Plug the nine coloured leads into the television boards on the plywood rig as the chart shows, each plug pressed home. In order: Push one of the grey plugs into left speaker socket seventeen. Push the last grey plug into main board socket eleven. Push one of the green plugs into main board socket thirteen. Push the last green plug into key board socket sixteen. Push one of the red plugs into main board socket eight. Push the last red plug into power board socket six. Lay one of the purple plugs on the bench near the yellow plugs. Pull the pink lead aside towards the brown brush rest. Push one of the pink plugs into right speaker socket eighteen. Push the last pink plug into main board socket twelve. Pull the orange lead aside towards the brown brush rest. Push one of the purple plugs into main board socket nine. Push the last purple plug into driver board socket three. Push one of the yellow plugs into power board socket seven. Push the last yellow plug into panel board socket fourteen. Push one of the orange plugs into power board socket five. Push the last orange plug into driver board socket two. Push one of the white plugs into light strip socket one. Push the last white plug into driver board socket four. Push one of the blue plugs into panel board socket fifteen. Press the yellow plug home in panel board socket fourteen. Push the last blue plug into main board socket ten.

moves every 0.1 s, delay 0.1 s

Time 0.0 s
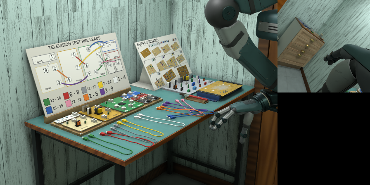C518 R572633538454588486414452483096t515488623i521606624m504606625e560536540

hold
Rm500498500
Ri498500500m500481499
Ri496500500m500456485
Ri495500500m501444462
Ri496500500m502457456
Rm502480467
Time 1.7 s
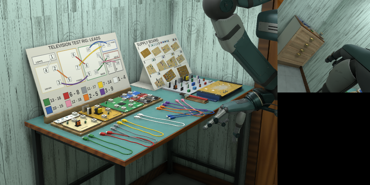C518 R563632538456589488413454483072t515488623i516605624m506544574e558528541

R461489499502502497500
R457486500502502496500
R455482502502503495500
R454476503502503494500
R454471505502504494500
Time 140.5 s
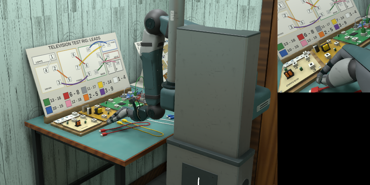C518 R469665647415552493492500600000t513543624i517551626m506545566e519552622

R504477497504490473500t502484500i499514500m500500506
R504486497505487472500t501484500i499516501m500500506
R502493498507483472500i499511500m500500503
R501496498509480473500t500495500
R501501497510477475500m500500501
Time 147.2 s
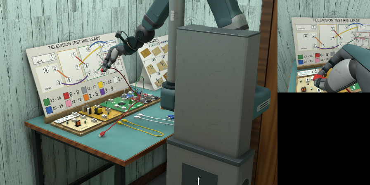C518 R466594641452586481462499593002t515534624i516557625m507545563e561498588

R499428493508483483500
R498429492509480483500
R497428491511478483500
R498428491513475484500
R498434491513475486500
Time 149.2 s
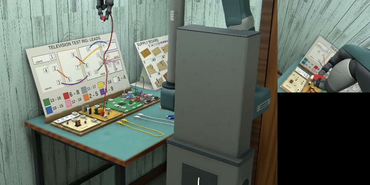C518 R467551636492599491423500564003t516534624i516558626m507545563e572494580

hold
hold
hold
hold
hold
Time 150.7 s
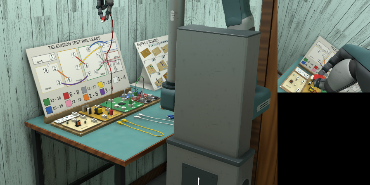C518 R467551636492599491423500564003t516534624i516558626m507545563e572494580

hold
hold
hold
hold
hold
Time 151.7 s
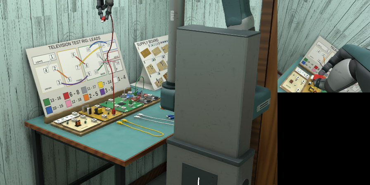C518 R467551636492599491423500564003t516534624i516558626m507545563e572494580

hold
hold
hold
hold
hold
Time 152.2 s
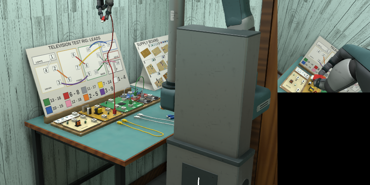C518 R467551636492599491423500564003t516534624i516558626m507545563e572494580

R496512480498500502500
R492523463495500504500
R494518468
R497507486t500509497i502490496
Rt500511497i502488496
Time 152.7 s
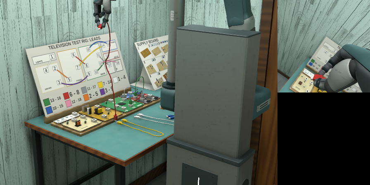C518 R464558626489598486423500564003t516534624i516558625m507545563e573494578

Rt500507498i501492497
Rt500508498
hold
R501499500
hold
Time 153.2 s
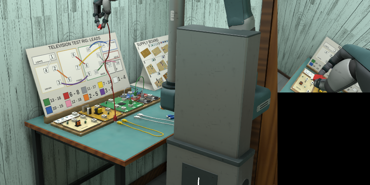C518 R464558626489598486423500564003t515533624i516558625m507545563e573494578

hold
hold
hold
hold
hold
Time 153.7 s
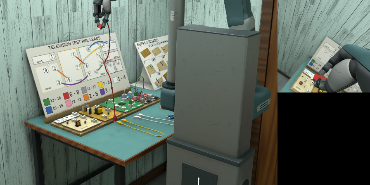C518 R464558626489598486423500564003t515533624i516558625m507545563e574494578

hold
hold
hold
hold
hold
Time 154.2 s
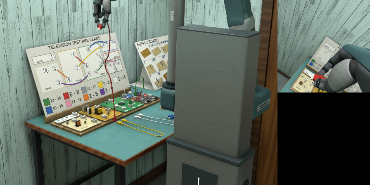C518 R464558626489598486423500564003t515533624i516558625m507545563e574494578

hold
hold
hold
R506516507501500500500
R513531516502501498500
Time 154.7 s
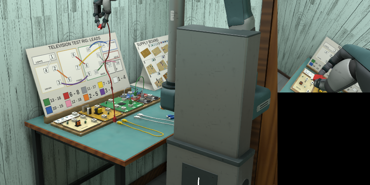C518 R466562627489599487423500564003t515533624i516558625m507545563e574494578

R519537524504500497500
R523534529505500496500t502510497i502491497
R527532535506500496500t502512497i502489497
R528531539506500495500t502514496i502488496
R525532543506500495500t502515495i502486495
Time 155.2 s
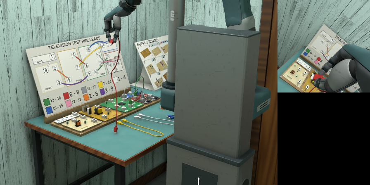C518 R477577642496600495423500564002t516534624i516558626m507545563e572495581

R521533546506500495500t502516495i503484494
R516536549506500495500t502517494i503483493
R511537551506500496500
R507540551505500497500
R503541550505501498500
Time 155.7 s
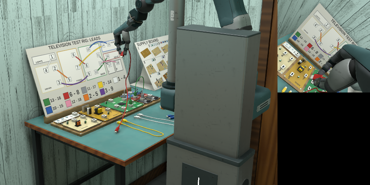C518 R485598668504600505424500565002t516534624i517558625m507545563e562499594

R501542547505501499500
R498543545504502500500
R496545543503503501500
R494546542503504502500
R494546541503504502500
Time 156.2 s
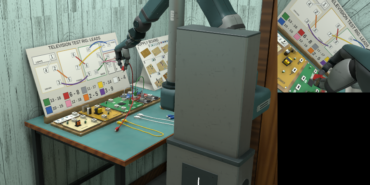C518 R483621690505599509427497568002t516534624i517558625m507545563e549512614

R494545540503503502500
R493544538503503502500
R493544534503502502500
R493542527503502502500
R493539519
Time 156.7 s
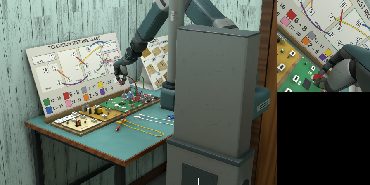C518 R480644707503599513430493571002t516534624i517558625m507545563e541532630

R492535510502500501500
R492533503
R492532499501499501500
R493530497t502514495i501486495
R495519497t502509497i501491497
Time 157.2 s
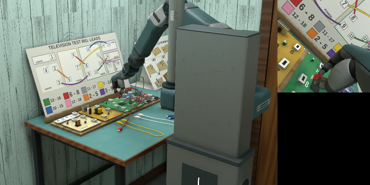C518 R477661709502599514429492570002t516534624i516558625m507545563e536545635

R498507499t501507498i500493498
Ri501493498
hold
hold
R500501499499498498500t500507498i501493498
R500503499497497495500m500500501
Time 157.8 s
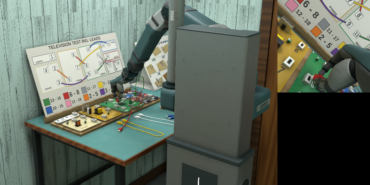C518 R476661709502599514429491570003t517534624i516558626m507545563e535547636

R499504501497497495500t500506498m500499501
R498504502i501494498m500499502
R498503502
R499503502
R500502501m500500501
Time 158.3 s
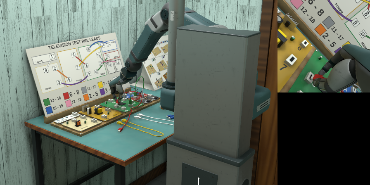C518 R476663709507599511427497568002t517534624i516558626m507544564e535550636

R501502498
R500501496t500505499
R497500495t500506499
R495500495i501492498
R496500494t500508498i501491498m500500499
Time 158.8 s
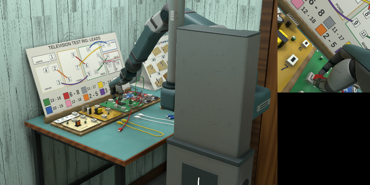C518 R475663708506599511426497568002t516534624i516559626m507544565e534549636

R496500494499500500500t500506498i501493498
R496501495499500501500i501494498
R497501497i501492498m500500501
R498501499i501493498
R500500500499501500500t501506499
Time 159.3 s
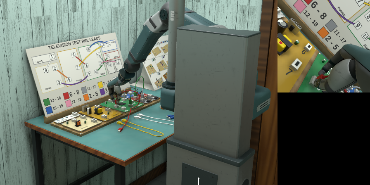C518 R473664706506599510426497568003t515533624i516558626m507544565e533549635

R502501500
Rt501507498i501492497
Ri501493498
Rt501508498i501491497
R500500500t501507499i501493498
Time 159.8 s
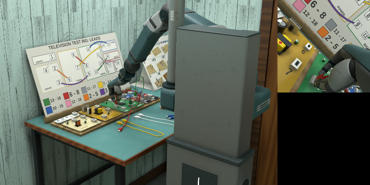C518 R474664706506599510427498568002t514533624i516558626m507544565e534549635

Rt501508498i501491497
Rt502509498i502490497m500500499
hold
R500501501499502501500t501507498i501492498
R499501502498504502500
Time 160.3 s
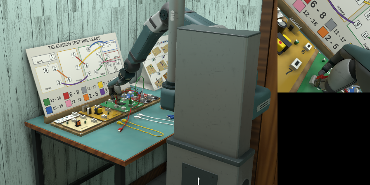C518 R474664706505599509428498569002t515533625i516558626m507544564e534549636

R500501501500501501500t501508498i501491497
R501502499503497499500t502510497i502490496
R502502499502498500500t501512497i502488496
R501502499498504503500t501513496i502487496m500501499
R500502501498505503500t501514496
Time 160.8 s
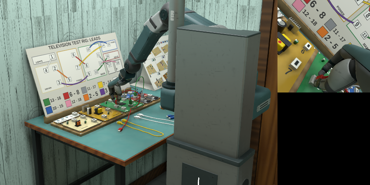C518 R474664706504599510428496569002t515534625i516557626m507544564e534549636

R499503502501500501500t502515495i503485494
R500503500504496499500
R501504498504495499500
R501504498502499500500
R500504500499503502500
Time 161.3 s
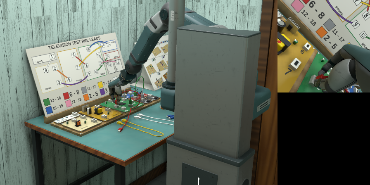C518 R474664706503599513427493568002t514534624i517557626m507545563e534549636

R500504501499504503500
hold
hold
hold
R499505500502496498500t503517495i502484494
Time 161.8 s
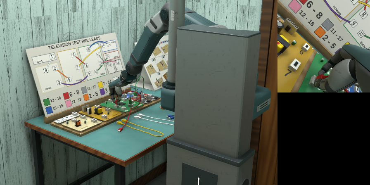C518 R474664707500599512430492571002t514534624i517557625m507545563e534549636

R498505499504494497500t503519494i502482493
R499506499502497499500
R501506500499502501500
R502506500499501500500
R502507500501498498500
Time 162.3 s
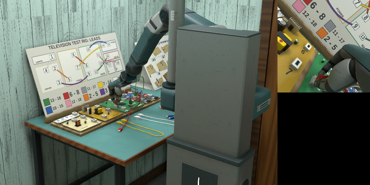C518 R474665706501599514428491569002t514534624i516557626m507545563e534550636

R501507500500499499500
R500508500498502501500
R499508501499501501500
R499508500500499499500
R500508500
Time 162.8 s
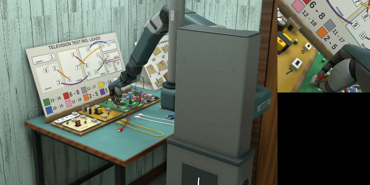C518 R474665706502599515427491568002t514534624i516557626m507545563e533550636

hold
hold
R501505501
R500504502
R500504503500499499500
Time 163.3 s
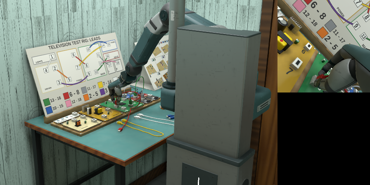C518 R474665706502599515427491568002t515534624i516557626m507545563e534550636

R501504502501499499500
hold
R502505501499502501500
R502505500498503502500
R502506498498503502500
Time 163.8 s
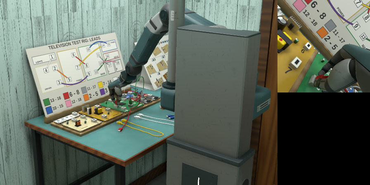C518 R474665707502599515427491568002t515533625i516556625m507545563e534550636

R501506498500500500500
R499506498501498499500
R499506500501497498500
R499506502501497498500
R500505503500499499500
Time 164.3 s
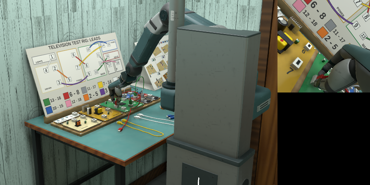C518 R474665706502599515426491567002t514534624i516557626m507545563e533550636

R501505502499502501500
R502506501498503502500
R502506499498503502500
R501506499499501500500
R500506500501498499500
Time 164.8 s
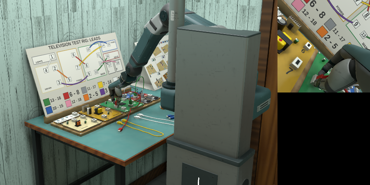C518 R474666707501599514429491569002t514534624i516557626m507545563e534550636

hold
hold
hold
R500504500t502517495i503483494
R500503499t502516495i503485494
R500502500t502515496i503485495
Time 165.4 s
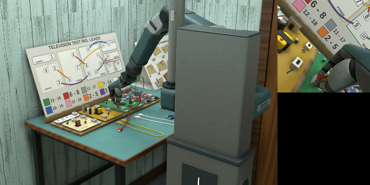C518 R474666706502599515427491568002t514534624i516557626m507545563e533550636

Rt502514496i502486495
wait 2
R500503500t502512497i502488496
Rt501506498i501495498m499500503
Rt501499499i500503499m499497507
Rt501497500i499506500m499498510
Rt501497500i499506500m500499509
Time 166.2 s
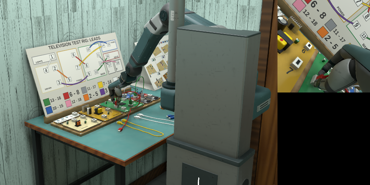C518 R474666707502599515427491568003t515533624i516559625m506544566e533550636

Rt501497500i499505500m500501508
Ri500502500
R500502499t500499500m500501505
R498499496i500499500
R494493492500498499500t500501500m500500503
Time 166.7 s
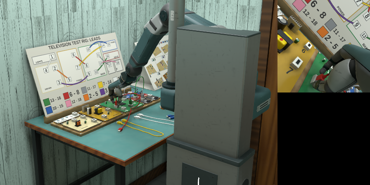C518 R474666706502599515427491568009t515529624i516564626m506544575e533550636

R492484489499497499500
R491475490499498499500m500500501
R493465493497498498500m500500499
R495459495495499495500m500499498
R496464497495499495500
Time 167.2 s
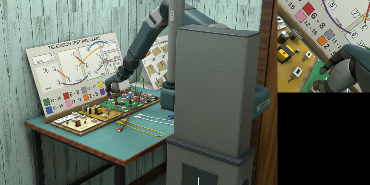C518 R470654702504599512425495565008t516530624i515563626m506544577e534540631

R498481499m500500498
hold
R500500500
hold
R503500486500499500500t500497500i500503500
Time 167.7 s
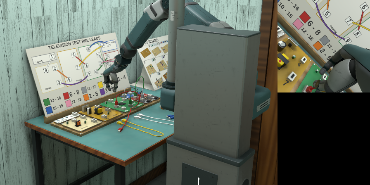C518 R470647702507599508424500565008t516530624i515563625m506544575e535538630

R509501463500496500500
R515501444501494499500
R517501436501493499500
R516502436500493499500
R515503438500492499500
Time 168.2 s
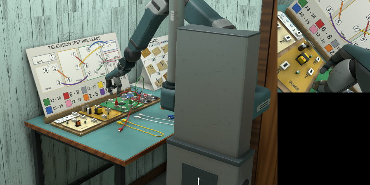C518 R476648676507599511418500557012t515527624i516566625m506544575e536525619

R514506443500492499500
R512510451500493499500
R509518462500495500500
R505525474500497500500
R504530481499497499500
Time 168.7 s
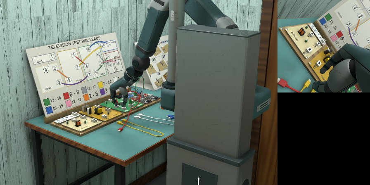C518 R481653655506599512412499548012t515527624i516566625m506544575e534522613

R503531485
R502525489500498500500
hold
R500503498
hold
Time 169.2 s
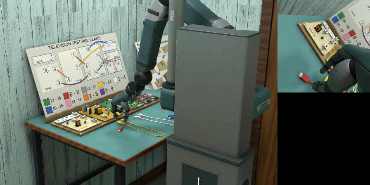C518 R482664649506599512411500546012t515527624i516566625m506544575e529528615

hold
hold
hold
R500500501
hold
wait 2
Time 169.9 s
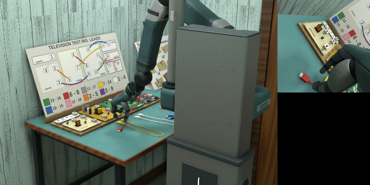C518 R482664649506599512411500546012t515527624i516566625m506544575e529528615

R500512497498502501500
R499523494497503502500
R498526494
R499520497499501501500
R500511498
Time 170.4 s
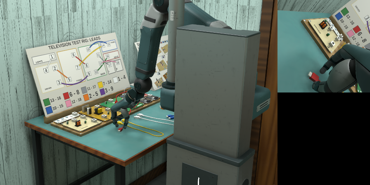C518 R481673647505599509413500548012t515527624i516566625m506544575e525536617

hold
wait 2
Rt500506500i500495500
hold
hold
Rt500505500i501494500
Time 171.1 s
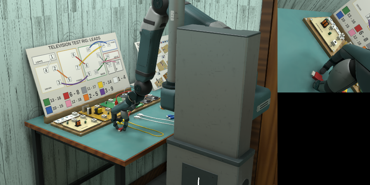C518 R481674647505599509413500549006t515532624i515563626m506544575e525536618

Rt500504500i501494500
Rt500504500i501493500
Rt500501500i501496499
Rt500505498i501492497m500500498
R502502500496505501500m500500497
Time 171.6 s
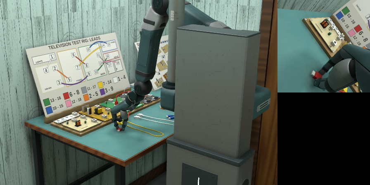C518 R481674647504599509413499549003t515534625i516560627m506544575e525536618

R502502501491514505500t500508498i501491498
R502502502488521508500i501492498m500500497
R503503503487524510500t501507498m500500497
R504503504487525512500m500500497
R504504504487527514500
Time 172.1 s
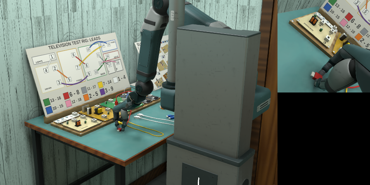C518 R481674647492599493431499572002t514534625i516558626m506544570e525537619

R504504504488527517500i501494498m500500497
R505504504489526518500
R504505505490524520500
R504506505492522521500
R504506504493519522500
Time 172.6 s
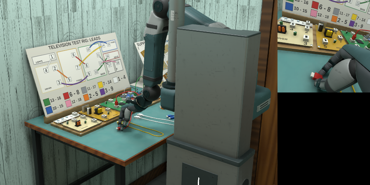C518 R482674649456589486469500595002t515534624i516559626m507544567e525543623

R503506504495517522500
R503506504496515523500
R503506504497513523500
R503506504498511523500
R502506504499509522500
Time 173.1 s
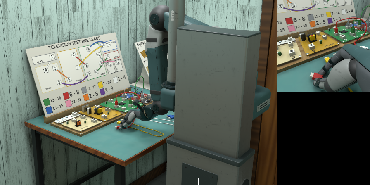C518 R482675651423563496495500600002t517534624i516558625m507544567e522558628

R502505504499506518500
hold
R501502501500501503500
hold
hold
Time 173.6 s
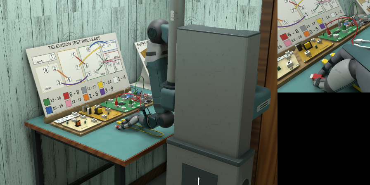C518 R482675652411546502503500600002t517533624i516558625m507544567e521566629

Rt499509498i501492498
R500500501t500515496i502487496m500500499
R500492501t500520494i503482494m500500498
R500483500i503482493m500500497
R501477500t501516495i503484494
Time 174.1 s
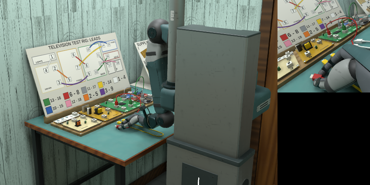C518 R482673652412547502503500600001t516535625i516558626m507544566e522562629

R501478500t501513496i502486495m500501498
R500486500
Rm500501499
hold
hold
